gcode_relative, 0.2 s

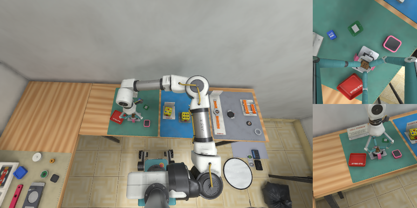R 435 151 26, 0 0 -100, -100 8 0, 26, tips 0 -19 168, 17 9 167, -16 10 168. Camera 136 -4 913, 40 -1 -92, -3 -100 0

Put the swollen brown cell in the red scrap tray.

G91 G1 X0.1 Y0.2 Z-5.0 A0.0 B-0.2 C0.2 S26.4
